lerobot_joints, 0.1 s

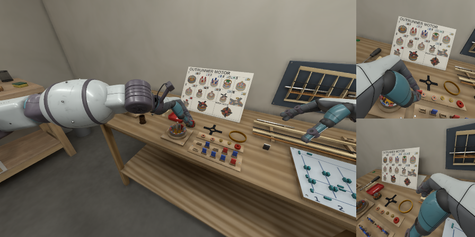R joints -25 123 57 104 130 -30 25, 773 -146 177, -18 65 -74, 97 26 -1, 119, tips 21 -14 152, 30 130 154, 6 130 155. L joints 109 76 -70 133 53 -55 105, 689 223 128, 26 -61 -75, -91 -41 2, 0, tips 21 -48 153, 25 -68 155, 9 -56 78. Torso joints 292. Base. Head 29 32. Camera 253 43 438, 74 40 -54, 48 -88 0
{"right_j1.pos": -24.8, "right_j2.pos": 123.0, "right_j3.pos": 57.5, "right_j4.pos": 104.1, "right_j5.pos": 129.7, "right_j6.pos": -29.8, "right_j7.pos": 24.8, "right_grip.pos": 100, "right_thumb_x.pos": 21.3, "right_thumb_y.pos": -13.6, "right_thumb_z.pos": 151.9, "right_index_x.pos": 29.9, "right_index_y.pos": 129.6, "right_index_z.pos": 153.6, "right_middle_x.pos": 5.8, "right_middle_y.pos": 130.3, "right_middle_z.pos": 154.5, "left_j1.pos": 108.9, "left_j2.pos": 76.2, "left_j3.pos": -70.5, "left_j4.pos": 132.6, "left_j5.pos": 52.7, "left_j6.pos": -55.2, "left_j7.pos": 105.0, "left_grip.pos": 0, "left_thumb_x.pos": 21.1, "left_thumb_y.pos": -48.0, "left_thumb_z.pos": 152.8, "left_index_x.pos": 24.9, "left_index_y.pos": -67.7, "left_index_z.pos": 154.7, "left_middle_x.pos": 8.9, "left_middle_y.pos": -56.0, "left_middle_z.pos": 78.4, "t1.pos": 292.2, "forward.pos": 0.0, "left.pos": 0.0, "turn_left.pos": 0.0, "pan.pos": 28.5, "tilt.pos": 32.5}

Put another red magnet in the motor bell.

{"right_j1.pos": -24.7, "right_j2.pos": 123.0, "right_j3.pos": 57.5, "right_j4.pos": 104.1, "right_j5.pos": 129.7, "right_j6.pos": -29.8, "right_j7.pos": 24.9, "right_grip.pos": 100, "right_thumb_x.pos": 21.2, "right_thumb_y.pos": -13.5, "right_thumb_z.pos": 151.9, "right_index_x.pos": 30.0, "right_index_y.pos": 129.5, "right_index_z.pos": 153.6, "right_middle_x.pos": 5.7, "right_middle_y.pos": 130.2, "right_middle_z.pos": 154.5, "left_j1.pos": 107.1, "left_j2.pos": 81.3, "left_j3.pos": -69.5, "left_j4.pos": 132.5, "left_j5.pos": 53.3, "left_j6.pos": -53.4, "left_j7.pos": 104.3, "left_grip.pos": 0, "left_thumb_x.pos": 22.4, "left_thumb_y.pos": -59.7, "left_thumb_z.pos": 149.2, "left_index_x.pos": 26.5, "left_index_y.pos": -57.4, "left_index_z.pos": 151.1, "left_middle_x.pos": 8.9, "left_middle_y.pos": -56.1, "left_middle_z.pos": 78.2, "t1.pos": 292.2, "forward.pos": 0.0, "left.pos": 0.0, "turn_left.pos": 0.0, "pan.pos": 28.4, "tilt.pos": 32.5}
